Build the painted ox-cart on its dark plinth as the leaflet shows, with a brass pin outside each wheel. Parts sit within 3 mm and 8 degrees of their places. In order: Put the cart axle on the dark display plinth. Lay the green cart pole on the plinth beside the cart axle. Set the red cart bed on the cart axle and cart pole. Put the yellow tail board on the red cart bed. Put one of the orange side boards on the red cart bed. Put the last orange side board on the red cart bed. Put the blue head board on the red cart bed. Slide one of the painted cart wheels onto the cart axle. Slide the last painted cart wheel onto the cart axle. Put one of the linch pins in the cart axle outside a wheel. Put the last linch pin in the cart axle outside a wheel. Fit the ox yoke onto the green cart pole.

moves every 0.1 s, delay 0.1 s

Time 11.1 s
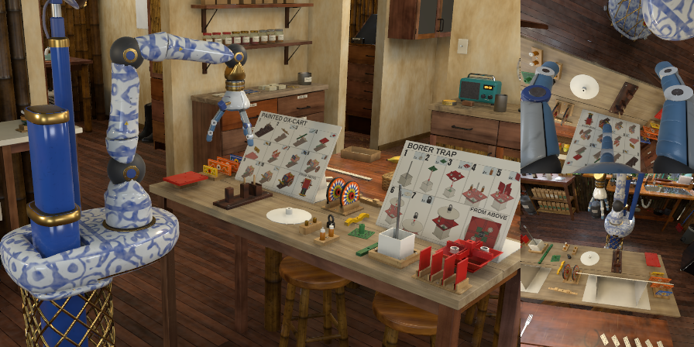C516 R480613732501600500441500581142t500418647i571541647m429541647e405546702

hold
B502498501
B508494503
B516488506
B524482509
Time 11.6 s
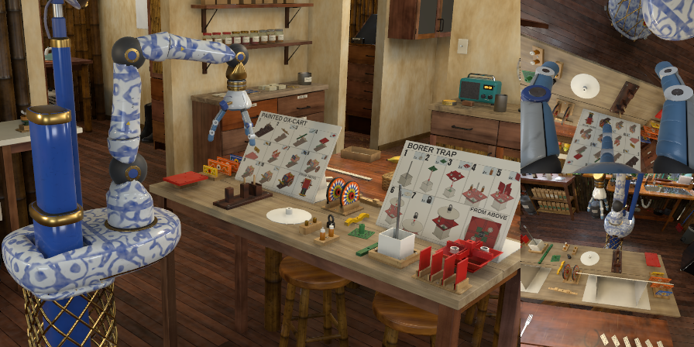C516 R483612732501600500441500581142t500418647i571541647m429541647e407546702

B531477511
B537473513
B541469515
B546466517
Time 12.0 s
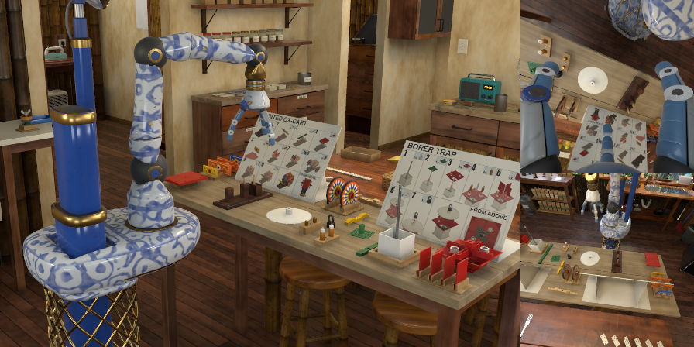C516 R498613736501600500438500578142t500418647i571541647m429541647e422546702

B548465518
B548465518
B546466517
B543468516
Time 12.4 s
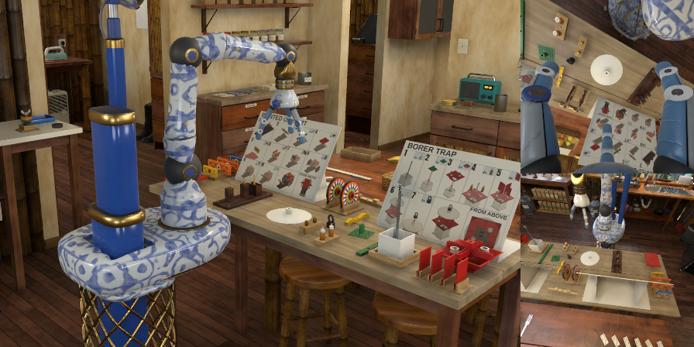C516 R521613741500600500434500575142t500418647i571541647m429541647e446546704

B540470514
B535474512
B528479510
B519485508
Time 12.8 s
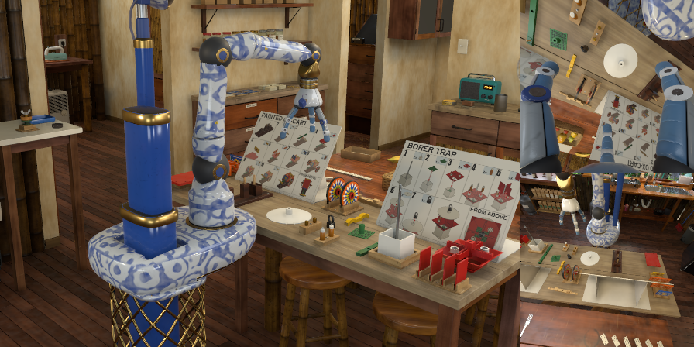C516 R540613747500600500431500572142t500418647i571541647m429541647e467546706

B512491505
hold
hold
hold
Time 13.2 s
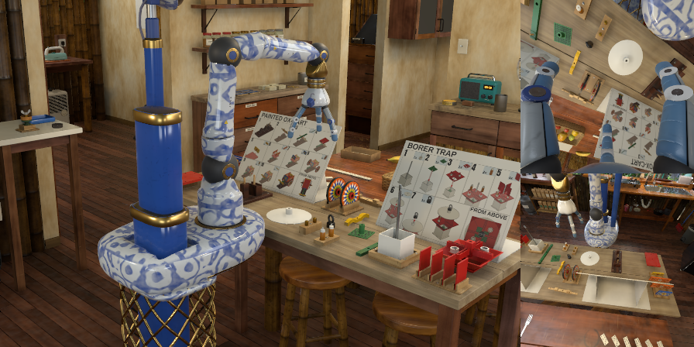C516 R544613749500600500430500571142t500418647i571541647m429541647e474546708

hold
hold
hold
R503502502500504500500t500504500i497498500m503498500
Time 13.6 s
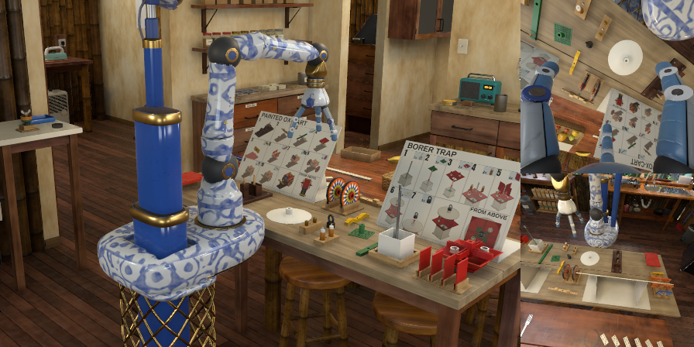C516 R544613748501600500430500572142t500418647i571541647m429541647e474546707

R507505506500509500500t500509500i492495500m508495500
R514509511500516500500t500512500i490494500m510494500
R520513516500523500500t500510500i491495500m509495500
R526518521500531500500t500507500i491495500m509495500
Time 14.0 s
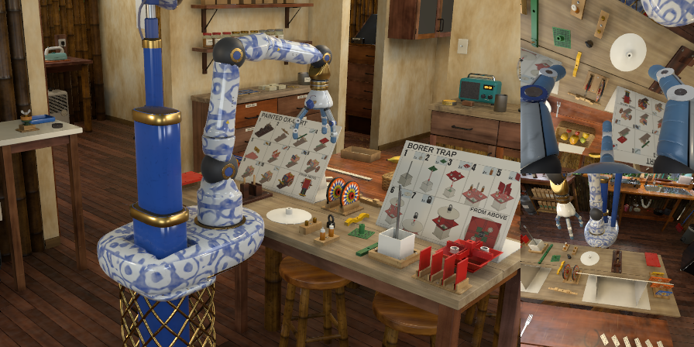C516 R548615752500600500444500583125t500429647i561535647m439535647e477546710

R528519523500535500500t500505500i491495500m509495500
R530520524500537499500t500505500i491495500m509495500
R530521524500537499500t500506500i491495500m509495500
R530521524501536499500t500507500i491495500m509495500
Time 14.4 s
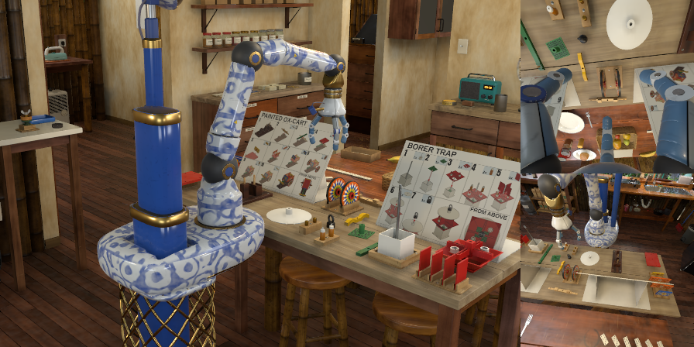C516 R560624761500600499492501600104t500437647i551529647m449529647e490550719

R531521524501537499500t500508500i491495500m509495500
R530520524501537499500t500508500i490494500m510494500
R530521524500537499500t500508500i490494500m510494500
R530522524500537499500t500508500i490494500m510494500
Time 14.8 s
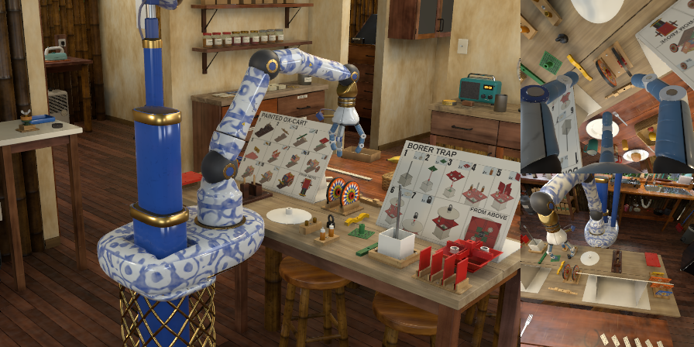C516 R573632772500600500546500589080t500447647i540523647m460523647e503557730

R529523523500536499500t500508500i489494500m511494500
R528524523501537499500t500511500i489494500m511494500
R527526522501537499500t500512499i495497499m505497499
R525529519500536499500t500513499i496497499m504497499
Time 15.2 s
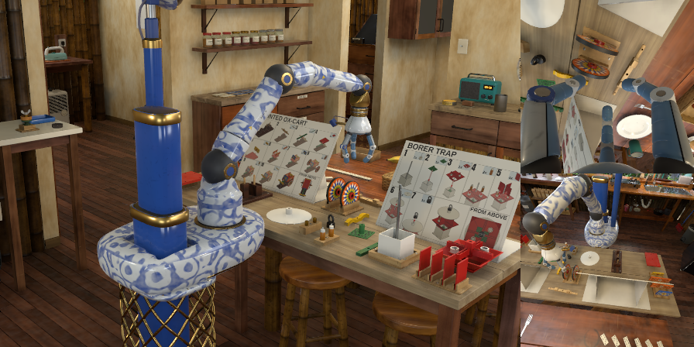C516 R586643781499600500585501552053t500458647i527516647m473516647e514569742

R523532518500537499500t500506499i498499499m502499499
R519534515501535499500i493496498m507496498
R515535511501531499500t500501500i499500500m501500500
R509534507500527499500t500504501
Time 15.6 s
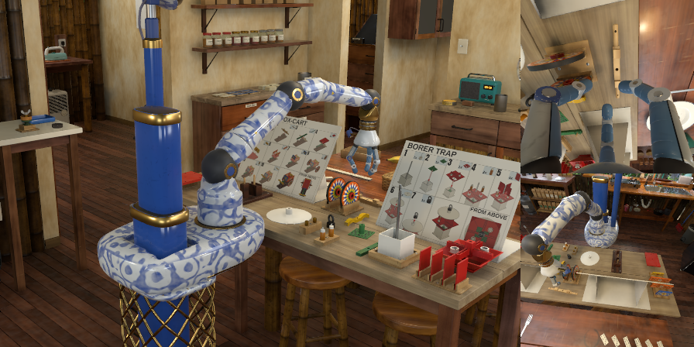C516 R594657788499600500600501503041t500467646i523513645m478513645e523583750

R505530503500520499500i502501501m498501501
R501522501501513499500t500501500
R500514499501508499500t500504498i495497498m505497498
R500505500500504499500t500502500i500500501m500500501
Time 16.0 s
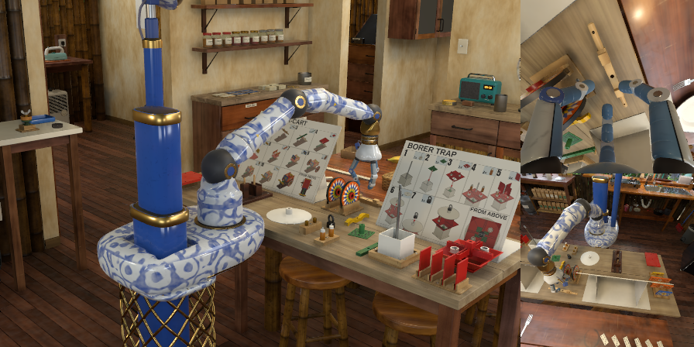C516 R596668790499600500597501476041t500470647i524514646m476514646e526590753

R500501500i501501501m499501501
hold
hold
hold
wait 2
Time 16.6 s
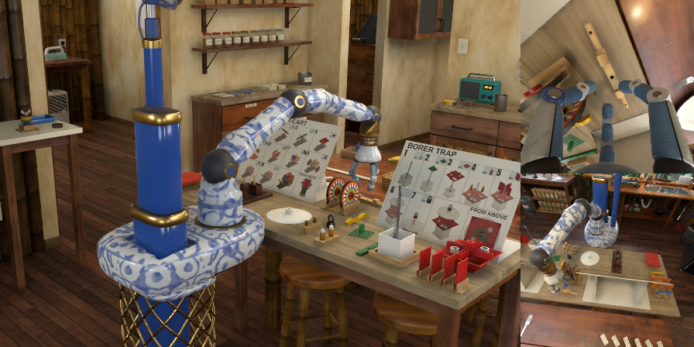C516 R596669790500600500596500474039t500472647i524514647m476514647e526590754

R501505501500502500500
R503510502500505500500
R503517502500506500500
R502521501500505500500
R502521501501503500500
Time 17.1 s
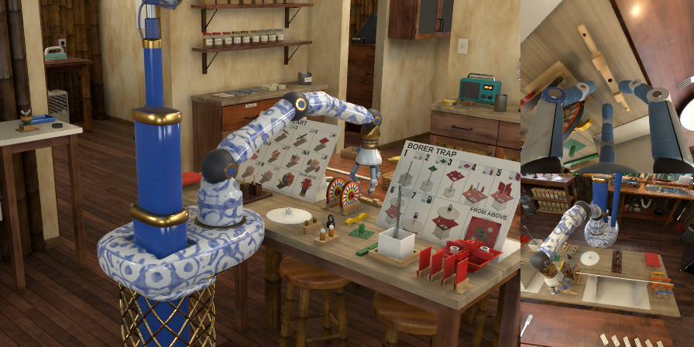C516 R597673790500600500595500468039t500472647i524514647m476514647e527593755

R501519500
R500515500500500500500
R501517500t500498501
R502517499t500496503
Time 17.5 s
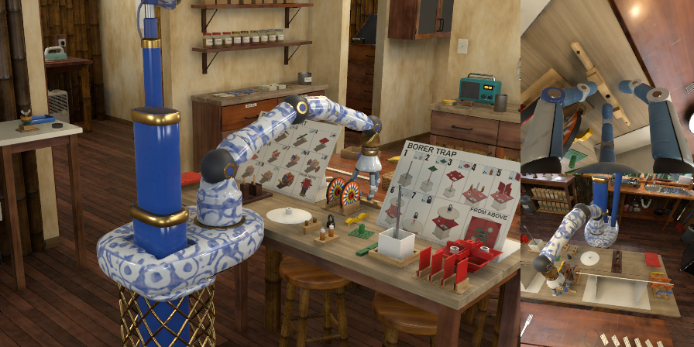C516 R597678791499600501594501466037t500475645i524514647m476514647e528596755

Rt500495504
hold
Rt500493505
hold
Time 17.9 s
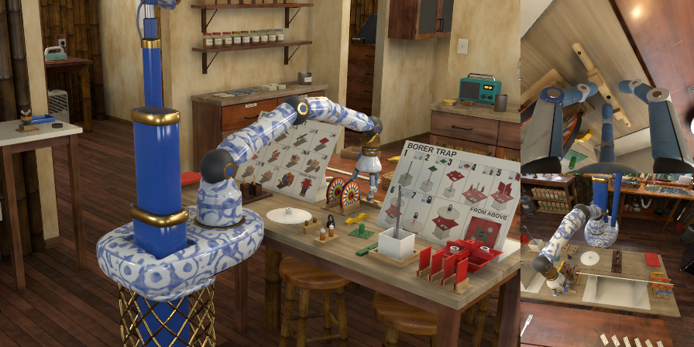C516 R597678791498600502594502466037t500476644i524514647m476514647e529596755

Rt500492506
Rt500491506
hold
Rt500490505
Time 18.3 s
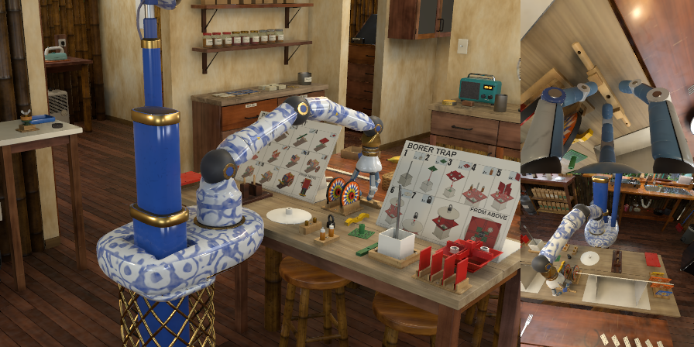C516 R597678791498600502594503466037t500475645i524514647m476514647e529596754

hold
R502517499t500489505
R501512499
R500506500t500489504
R499501500t500489504
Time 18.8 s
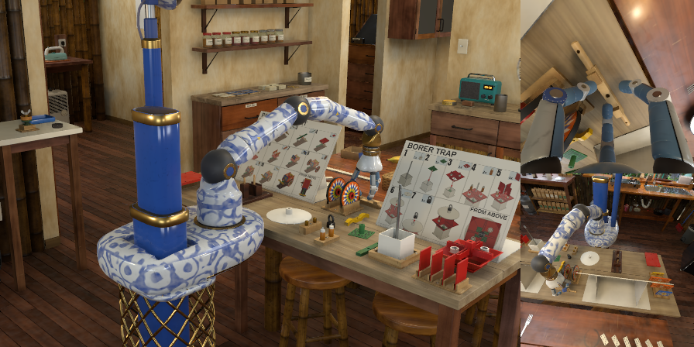C516 R598678791498600502594503466038t500474647i524514647m476514647e529596754

R498496500t500489503
R498494498t500490502
R500494494t500499499
R501497490499501499500t500507497
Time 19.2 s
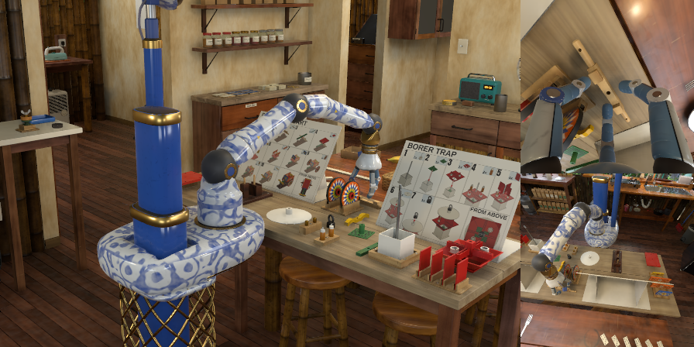C516 R597676790499600501594501466046t500463650i524514647m476514647e527594754

R501499488t500508497
R500499492t500506498
hold
R500500500
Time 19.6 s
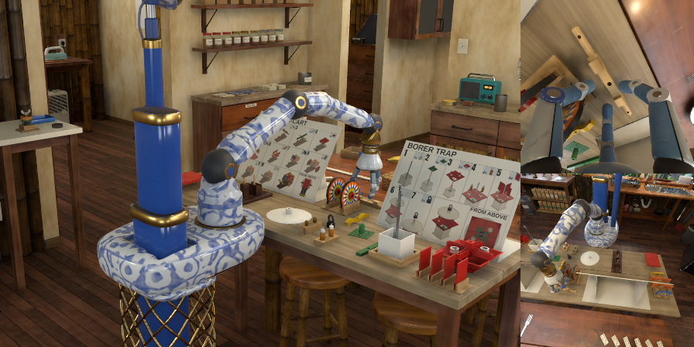C516 R597675786500600500594500465040t500471647i524514647m476514647e526591753

hold
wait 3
R500504500
R500509499
R501513499
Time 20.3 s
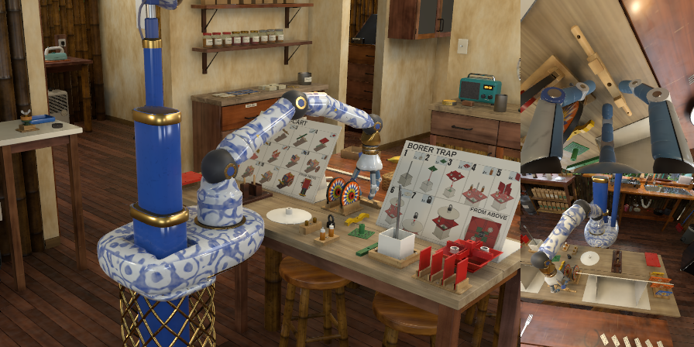C516 R597676786500600500594500465040t500472647i524514647m476514647e526591753

R501515500501500500500
R500513500
R499508500
R500504500
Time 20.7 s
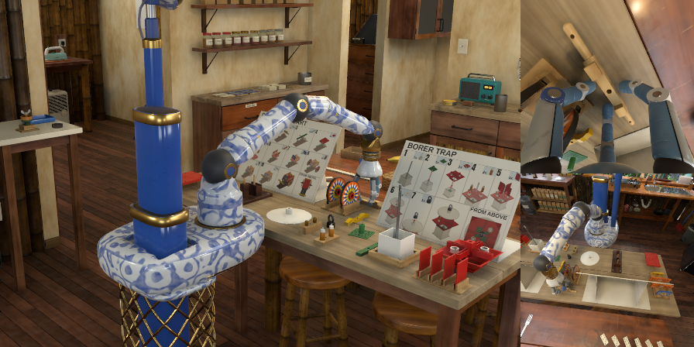C516 R597682786500600500594500465040t500472647i524514647m476514647e528593754

hold
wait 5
R499500500t500506500i495497500m505497500
R499500500499500500500
Rt500506500i495497500m505497500
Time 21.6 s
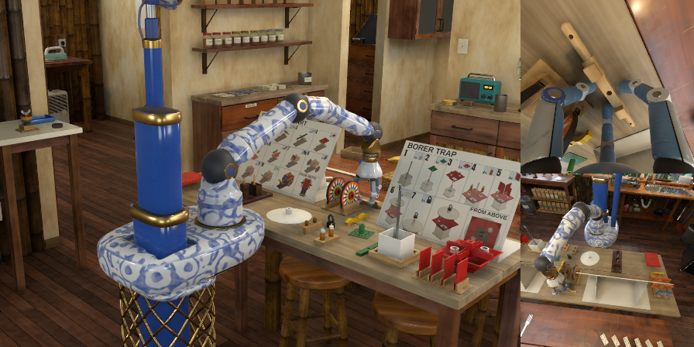C516 R597683786500600501594500465038t500473647i523514647m477514647e528594754

Rt500506500i495497500m505497500
Rt500506500i495497500m505497500
Rt500506500i495497500m505497500
Rt500506499i499499499m501499499
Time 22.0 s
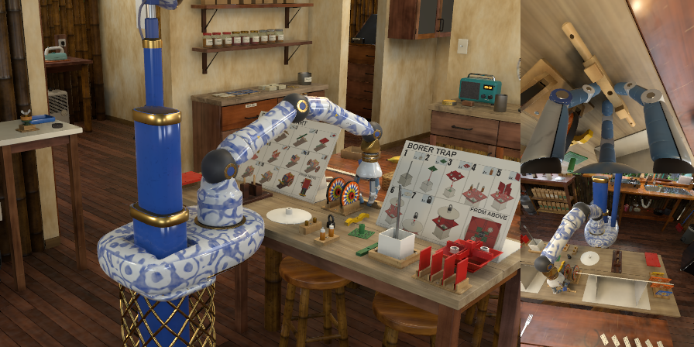C516 R597683786500600500594500465023t500481647i517510647m483510647e528594754

Rt500507499
Rt500503498i495496497m504498498
Rt500504498i489493496m508496497
Ri488492495m509495497
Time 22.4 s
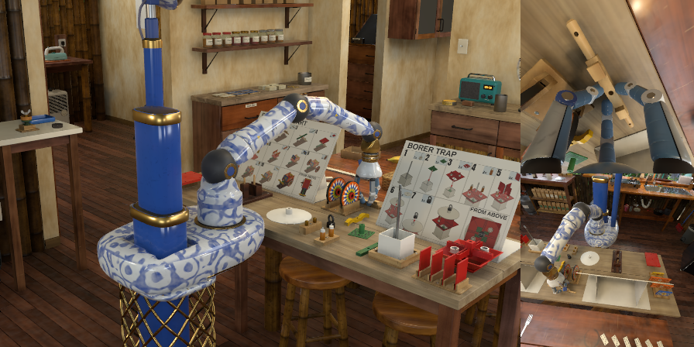C516 R597683786500600500594500465019t500486647i518511647m484508646e528594754

Rt500505498i489494496m507498498
Ri490494496m506501498
hold
Ri491493495
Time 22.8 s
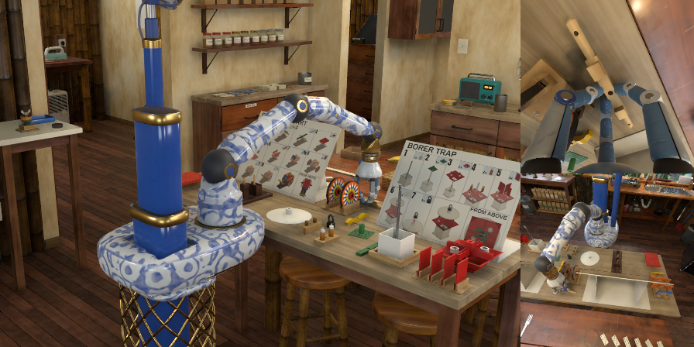C516 R597683786500600500594500465016t500486646i517510648m487505646e528594754

hold
hold
R500494500m506502498
R499487500
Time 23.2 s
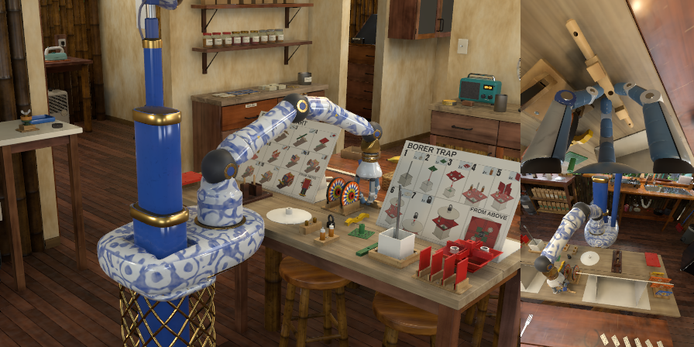C516 R597683786500600500594500465016t500486646i517510647m487505645e528594754

R497476497
R495465495
R493453493500499500500
R491445491t501503498i490492495m505502499
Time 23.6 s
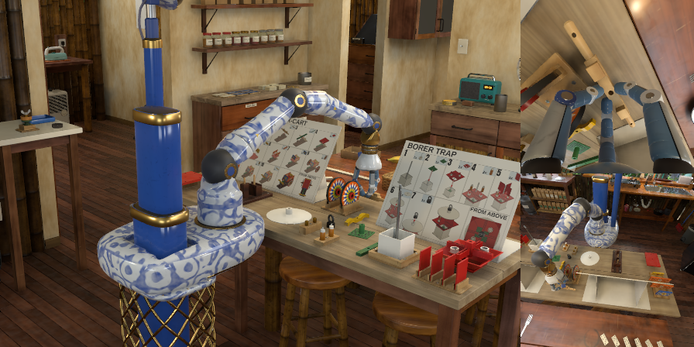C516 R596673785500600500594500465016t500486646i518510648m488506645e525588752

R491441490
R491440490
R488440491500499501500t500504498i489494495m505498497
R484442493
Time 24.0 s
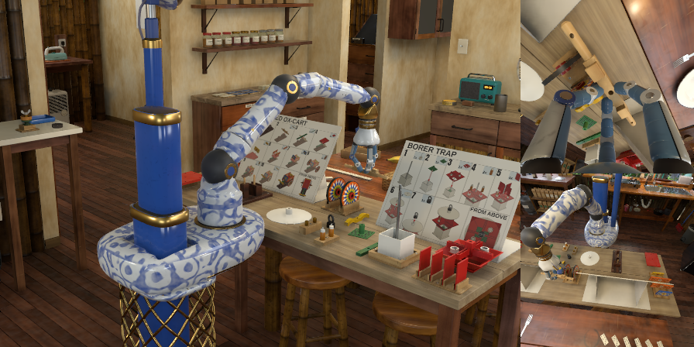C516 R592649781501600500594499466016t500486646i518510648m488506646e519576747

R475446496499499501500
R465454500e470476493
R453469506499499500500
R446485510
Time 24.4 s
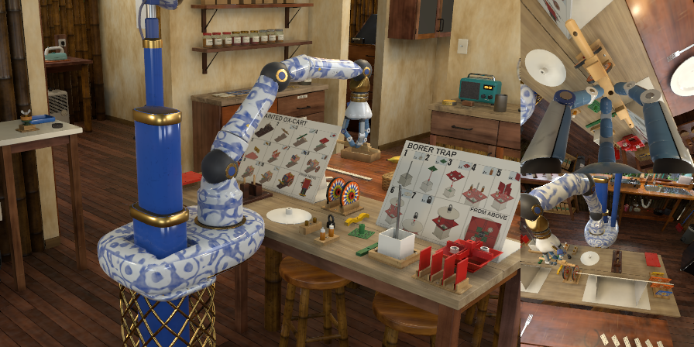C516 R582626780500600500595500467015t500486646i517510647m488504645e509566743

R443500513500499501500
R442511516500499501500m505501499
R444517518499499501500
R445520518499499501500
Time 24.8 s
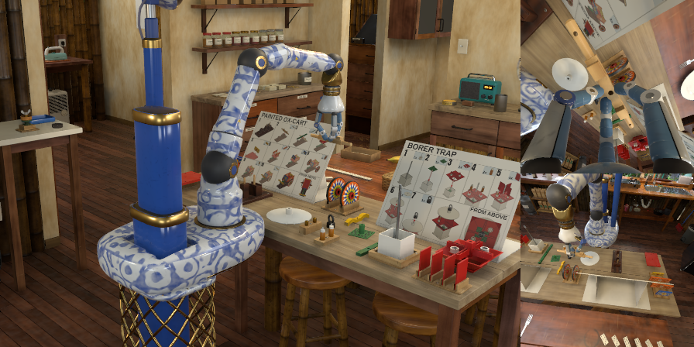C516 R558625785501600501595499469015t500486646i517510647m488504645e492556738

R445521517500499501500
R445520517500499501500i490492495
R445520517
R446521517500499500500
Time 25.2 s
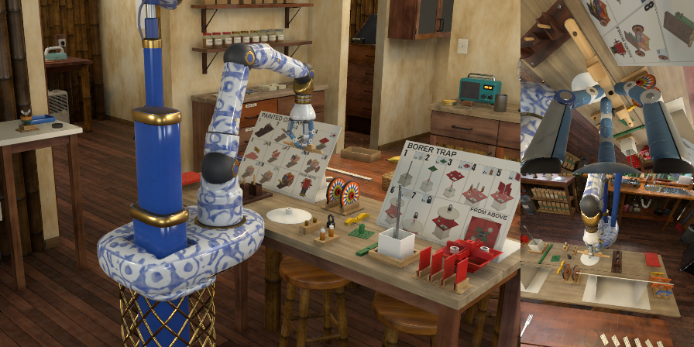C516 R534634793500600500595500470015t500486646i517510648m488505645e482552734

R445522517
R446522517500499501500
R450522516
R457522514501499501500m505502498
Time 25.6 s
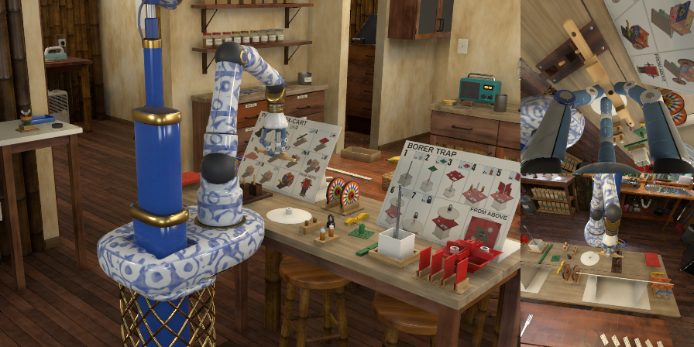C516 R511644801500600499596499471015t500486646i518510648m489505645e476551734

R467521510
R475519507500499500500
R487515504
R495511502
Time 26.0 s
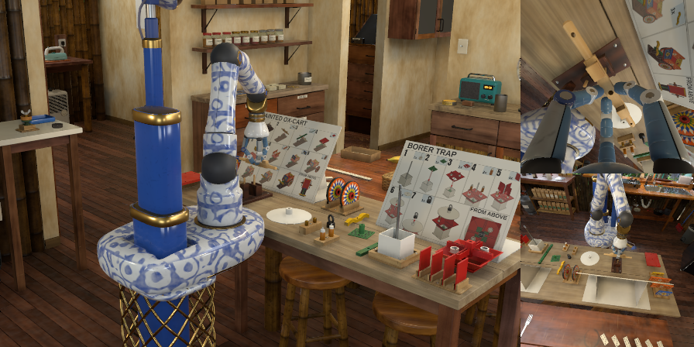C516 R496653806500600500596500472015t500486646i518510648m489505645e473553738

R499506500
hold
hold
hold
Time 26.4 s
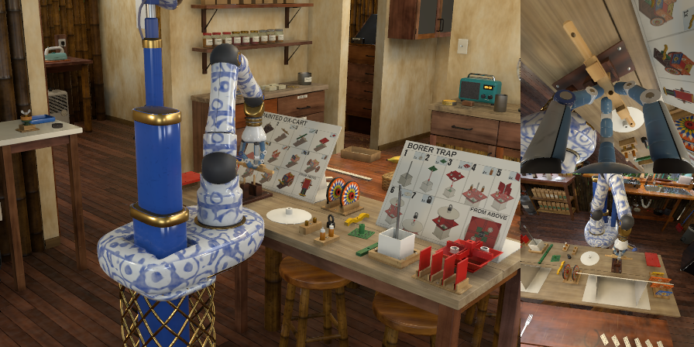C516 R495656807500600500596500473015t500486646i518510648m489505645e473553740

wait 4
R500500500501500500500
R500501500m505503499
R500503499502500499500
R499504499503499498500
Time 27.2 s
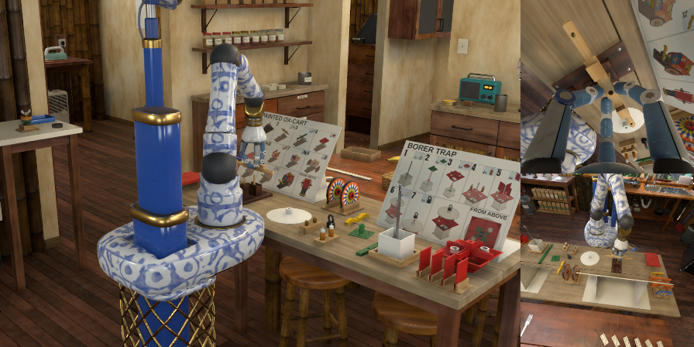C516 R495656807500600501596500473015t500486646i518510648m489505645e473553740

R499504499503499497500i489494495m504498498
R499505500503500497500
R499505500503500498500
R499505499503499498500
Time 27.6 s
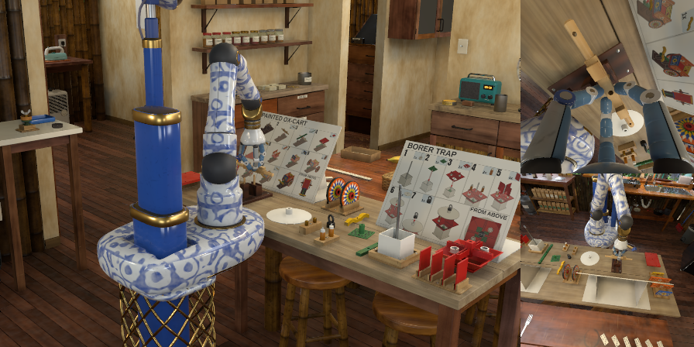C516 R495658807504600505596498473015t500486646i517510648m488504645e472553738

R500505499503499498500m506501498
R500505499
R500505500
R500505500
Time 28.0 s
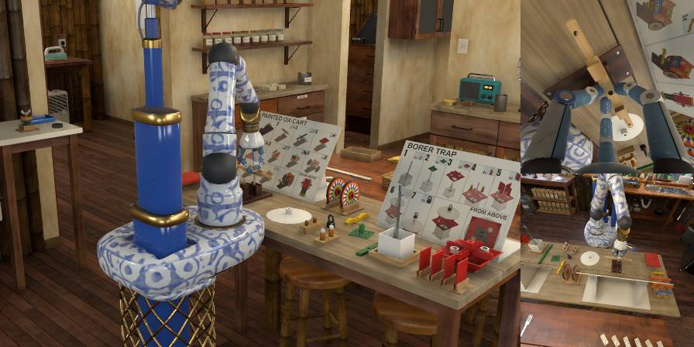C516 R494661806506599508597496474015t500486646i517510647m488504645e471552737

R500505500
R500505499i491492496
R500506500
R500506500
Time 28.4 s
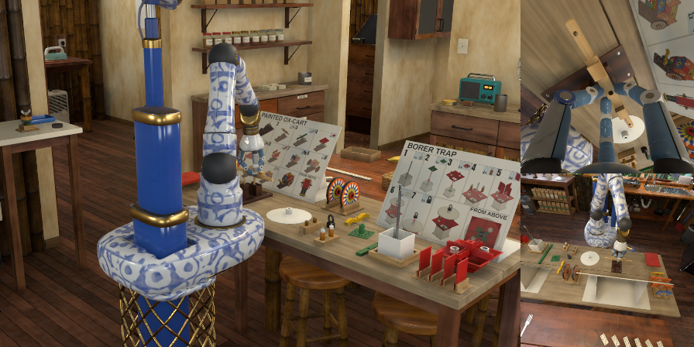C516 R494663806506599508597496474015t500486646i517510648m489504645e471553739

R500505500
R500505500
R500505500i490493495m505502499
R500505500
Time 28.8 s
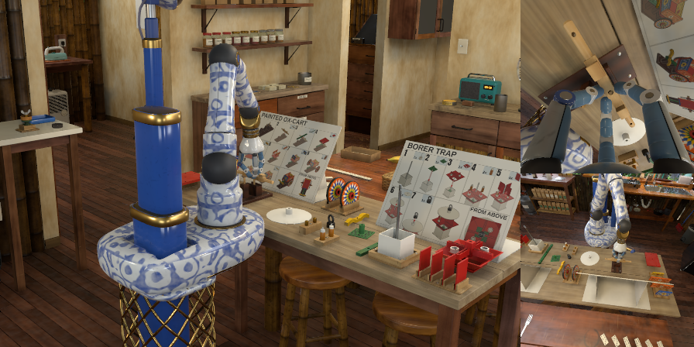C516 R494665806506599508597496474015t500486646i518510648m489504645e472553740

R500505500
R500506500
R500506500
R500505500
